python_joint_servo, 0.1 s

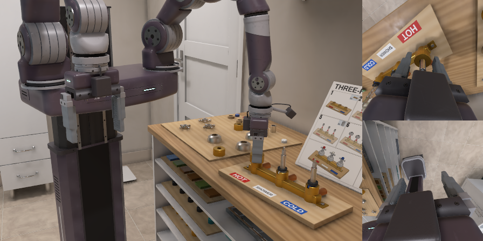R joints 3 8 21 120 0 31 -3, 359 -206 260, 0 0 -100, 0 -100 0, 94. L joints 20 37 34 100 0 9 -163, 374 302 76, -1 0 -100, -60 80 0, 56. Torso joints 845. Base. Camera 1013 -526 491, -74 61 -29, 64 77 -1
right.servo_j([0.060, 0.137, 0.363, 2.099, -0.001, 0.543, -0.059])
right.gripper.move(0.094)
left.servo_j([0.347, 0.650, 0.593, 1.747, 0.002, 0.156, -2.842])
left.gripper.move(0.056)
torso.move(0.845)
base.move(0.000, 0.000, 0.000)

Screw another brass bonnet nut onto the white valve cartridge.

right.servo_j([0.060, 0.135, 0.364, 2.101, -0.001, 0.542, -0.059])
left.servo_j([0.348, 0.532, 0.560, 1.820, 0.005, 0.235, -2.742])
